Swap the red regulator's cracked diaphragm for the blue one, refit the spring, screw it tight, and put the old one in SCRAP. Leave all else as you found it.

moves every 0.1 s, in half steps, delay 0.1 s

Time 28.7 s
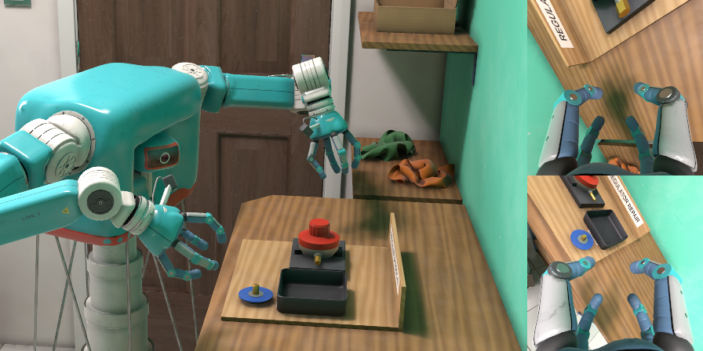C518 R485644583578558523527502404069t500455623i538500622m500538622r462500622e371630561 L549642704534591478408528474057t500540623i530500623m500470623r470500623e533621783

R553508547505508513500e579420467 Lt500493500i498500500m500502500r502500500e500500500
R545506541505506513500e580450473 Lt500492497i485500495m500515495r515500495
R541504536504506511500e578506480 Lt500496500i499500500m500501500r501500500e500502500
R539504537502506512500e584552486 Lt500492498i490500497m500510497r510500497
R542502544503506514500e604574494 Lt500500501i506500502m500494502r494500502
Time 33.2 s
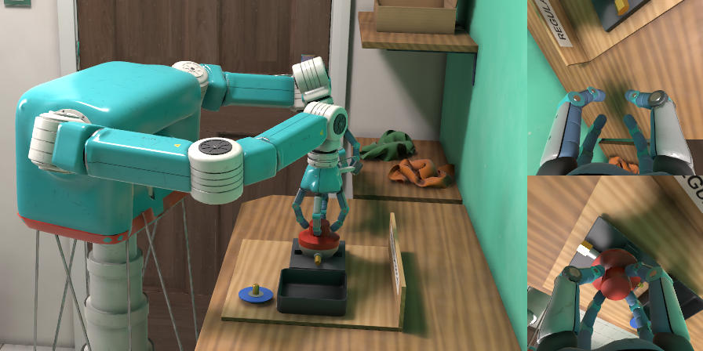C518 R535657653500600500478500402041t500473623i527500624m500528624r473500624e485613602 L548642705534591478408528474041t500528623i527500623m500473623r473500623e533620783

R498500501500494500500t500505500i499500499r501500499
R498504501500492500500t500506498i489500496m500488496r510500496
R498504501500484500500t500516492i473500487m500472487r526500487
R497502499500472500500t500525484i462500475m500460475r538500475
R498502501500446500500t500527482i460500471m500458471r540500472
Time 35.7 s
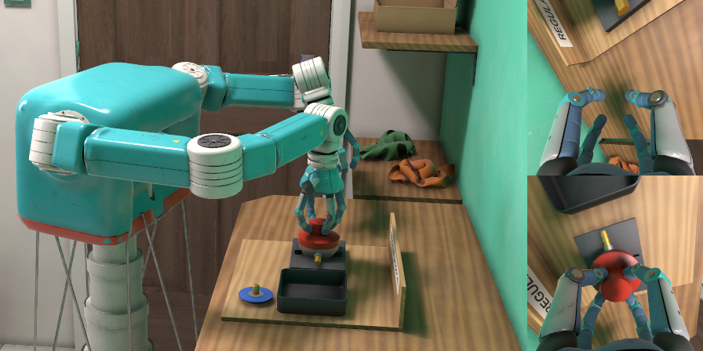C518 R535657653500600500451500587034t500477622i524500622m500525622r476500622e485610601 L548642704534591478408529474041t500528623i527500623m500473623r473500623e533620783

R498502505498394501500i461501473r539501473
R498502505498394501500i461501473r539501474
R497502503501394502500i461501473r539501474e500498500
R497502503501392502500i461501473r539501474
R497502503498392501500i461501473r539501474
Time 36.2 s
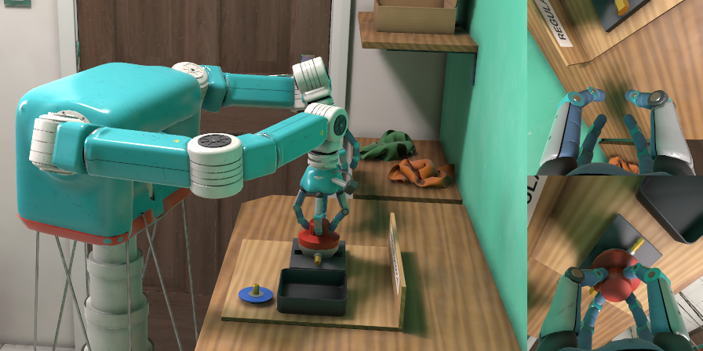C518 R535657653500600501400500508034t500477622i524500622m500525622r476500622e485610601 L549642704534591478408528474041t500528623i527500623m500473623r473500623e533620783

R497502503498422501500i461501473r539501474
R496504501500464500500i461501473r539502474
Ri461502473r539502474
Ri461502473r539502474
Rt500526484i462502474m500462475r537502475
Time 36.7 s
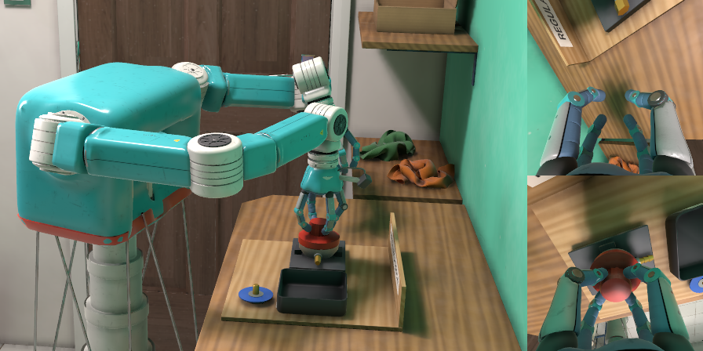C518 R535657653500600500407500464034t500477622i524500622m500525622r476500622e485610602 L548642704534591478408528474041t500528623i527500623m500473623r473500623e533620783

R496500501t500513494i479501491m500479491r520501491
R496494501t500499500i499500500m500499500r500500501
R496492501500502500500t500499500i501500500m500501500r499500500
R496494501500504500500t500498500i502500500m500502500r498500500
R498496501499530498500t500497499i503500499m500503499r497500499
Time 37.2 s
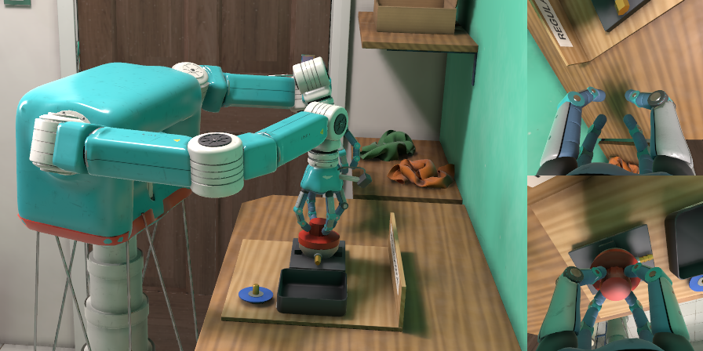C518 R535657653500600500406500465039t500475623i527500623m500527623r474500623e485610602 L549642704534591478408528474041t500528623i527500623m500473623r473500623e533620783

R498496501499570498500t500495500i505500500m500505500r494500500e500494500
R498496501500594500500t500495500m500504500
R498496501499600498500t500496501
R498498501499600498500
R498496501499602498500
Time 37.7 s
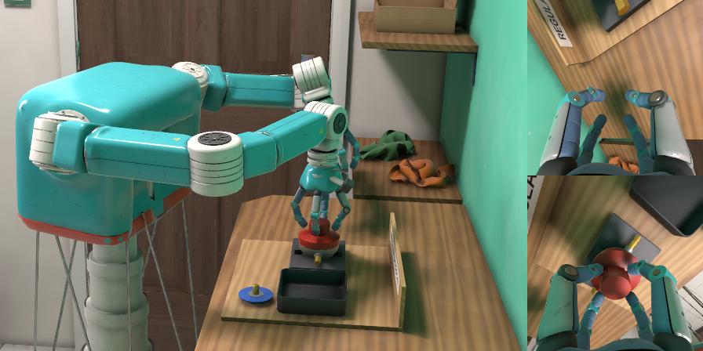C518 R535657653500600500406500535049t500469623i531500623m500531623r469500623e485610602 L549642704534591478408528474041t500528623i527500623m500473623r473500623e533620783

R498496501500602500500e500498500
R498498501502602499500
R500498500499604498500
R500496500499602498500
R498496501499602498500
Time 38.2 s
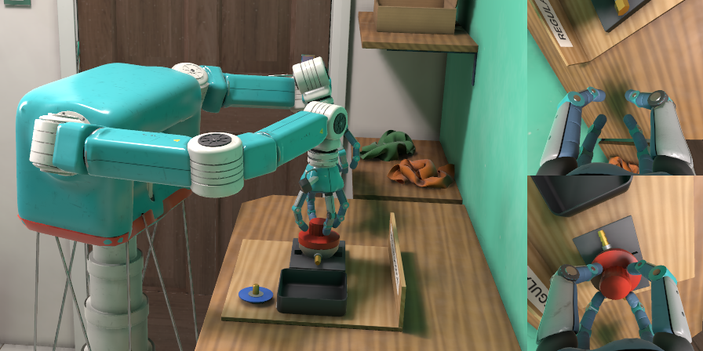C518 R535657653500600500475500597050t500468623i532500623m500532623r468500623e485610602 L549642704534591478408528474041t500528623i527500623m500473623r473500623e533620783

R498498501500602500500e501498502
R498498501502604499500
R498498501499602498500
R498498501499602498500
R498496501500602500500e500498500
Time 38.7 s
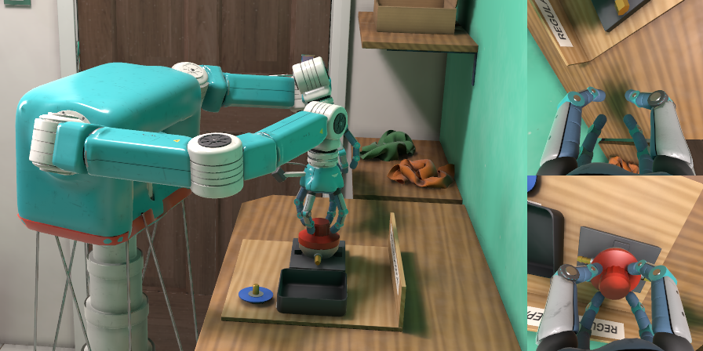C518 R535657653500600500565500576050t500468623i532500623m500532623r468500623e485610602 L549642704534591478408528474041t500528623i527500623m500473623r473500623e533620783

R498498501500602500500
R498496501499602498500
R498496501499602498500
R498498501501602497500
R498498501501604497500e499498498
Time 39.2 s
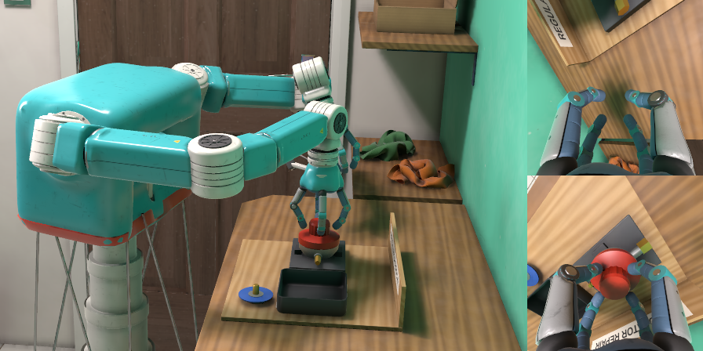C518 R535656653500600500600500490050t500468623i532500623m500532623r468500623e485611602 L548642704534591478408528474041t500528623i527500623m500473623r473500623e533620783

R498498501500604500500
R498496501500602500500
R498498501499602498500
R498498501499576498500
R498498501500534500500
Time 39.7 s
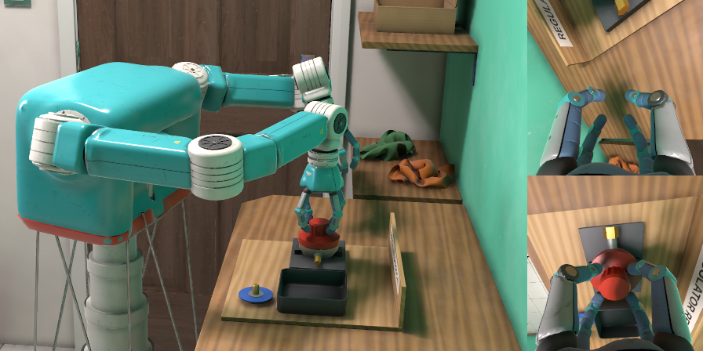C518 R535657653500600500551500414050t500468623i532500623m500532623r468500623e485611602 L549642704534591478408528474041t500528623i527500623m500473623r473500623e533620783

hold
R498496501
Ri499500500r501500500
Rt500509500i491500500m500492500r509500500
R498496501499498498500t500512500i488500500m500489500r512500500
R498498501499496498500t500509500i492500500m500492500r508500500
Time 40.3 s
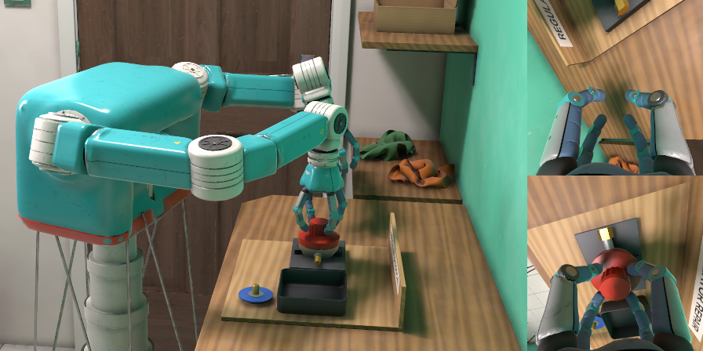C518 R535657653500600500544500410047t500470623i530500623m500530623r470500623e485611602 L549642704534591478408528474041t500528623i527500623m500473623r473500623e533620783

R498498501500496500500t500506497i489500495m500490496r511500495
R498498501501470502500t500515491i476500486m500476487r525500486
R498498501501430502500t500525484i464500475m500464476r537500475
R498496501500406500500t500526484i463500474m500462474r538500473e499492498
R498496501500400500500t500525485i464500475m500463475
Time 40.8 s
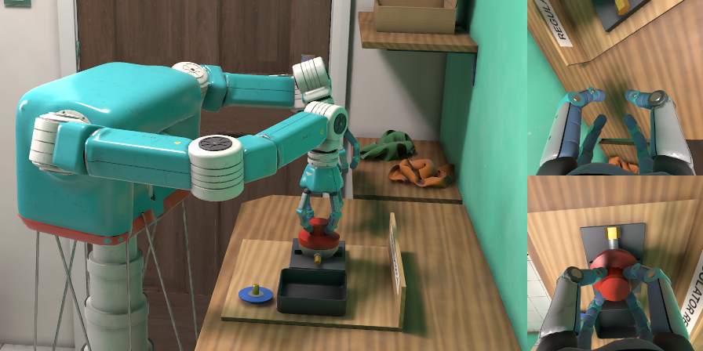C518 R535657653500600500566500425035t500477622i523500622m500525622r475500623e485612602 L549642704534591478408528474041t500528623i527500623m500473623r473500623e533620783

R499494498500398500500t500524486i465500476
R500494500501396502500
R500496500501398502500
R502496499500398500500
R502496499500398500500
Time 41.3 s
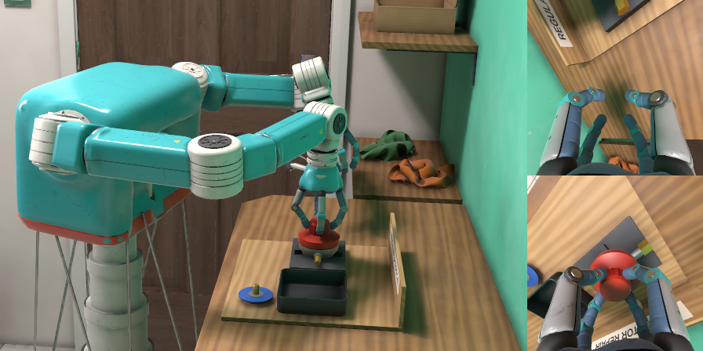C518 R534657653500600500600500510035t500477622i523500622m500525622r475500622e485611602 L548642704534591478408529474041t500528623i527500623m500473623r473500623e533620783

R503496501501396502500e501496502
R503496501501396502500
R503496501500398500500
R503496503500398500500
R501496504501398502500
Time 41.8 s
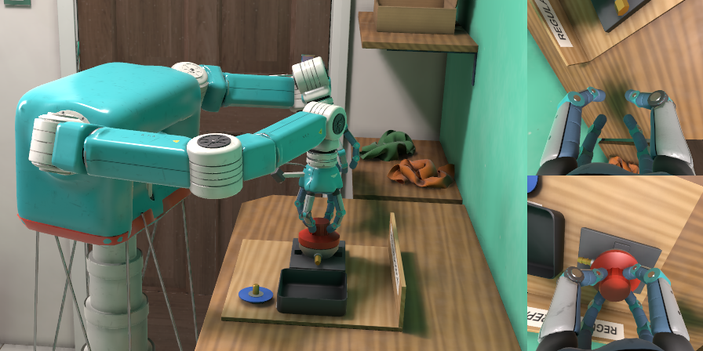C518 R534657653500600500549500587035t500477622i523500622m500525622r475500622e485610601 L548642704534591478408529474041t500528623i527500623m500473623r473500623e533620783

R501496504501398502500e501492502
R502496506500398500500
R500496506500398500500
R500496506500396500500i465501476m499463475r538501474
R500496506501396502500i465501476m499463475r538501474
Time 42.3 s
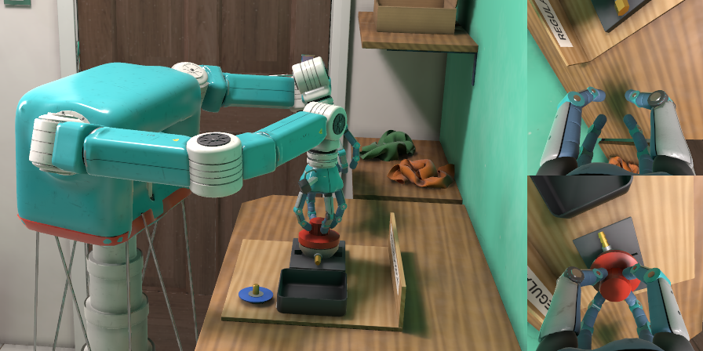C518 R534657653500600500457500590035t500477622i523500622m500525622r475500622e485610601 L548642704534591478408529474041t500528623i527500623m500473623r473500623e533620783

R498496507498396501500i465501476m499463475r538501474
R498496507498396501500i465501476m499463475r538501474
R498496505500398500500i465501476m498463475r538501474
R498496505501398502500i465501476m498463475r538501474e501494502
R496496506500398500500i465501476m498463475r538501474
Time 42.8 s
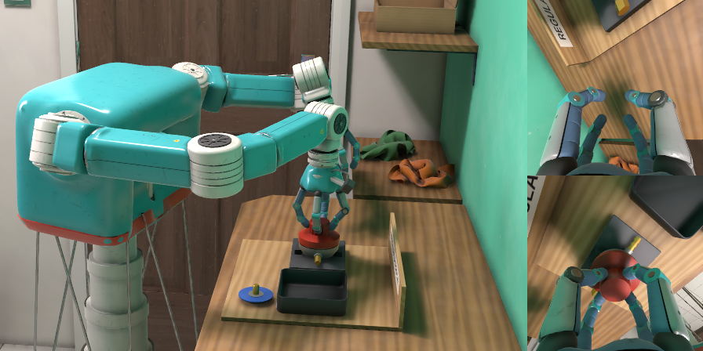C518 R535657653500600500401500517035t500477622i523500622m500525622r475500622e485610601 L549642704534591478408528474041t500528623i527500623m500473623r473500623e533620783

R496496506500424500500i465501476m498463475r538501474
R495496504500464500500i465501477m498463475r538501474
Ri465501477m498463475r538501474
Ri465501477m498463475r538501474
Rt500523487i466501478m498464476r537501475
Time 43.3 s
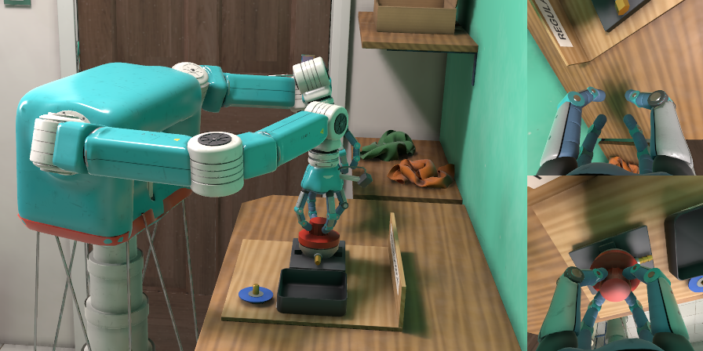C518 R535657653500600501407500464035t500477622i523500622m500525622r475500622e485610601 L549642704534591478408528474041t500528623i527500623m500473623r473500623e533620783

Rt500511495i482501492m499480491r520501491
R495494504498502501500t500499500i500500501m500500501r501500500
R495494504498504501500t500498500i501500500m500501500r499500500
R497496503500504500500t500498500i502500499m500502500r498500500
R497496503499530498500t500497500i502500499m500503500r497500500
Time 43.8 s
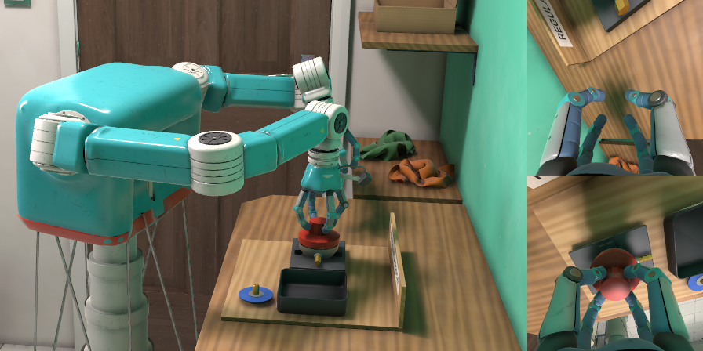C518 R535656653500600500406500465039t500475622i526500623m500527623r473500623e485609602 L549642704534591478408528474041t500528623i527500623m500473623r473500623e533620783

R496496501499570498500i502500499m500503500r497500500
R498496501501594497500m500502500
R498498501502602499500e499498498
R498498501500604500500
R498496501499604498500i501500500r499500500
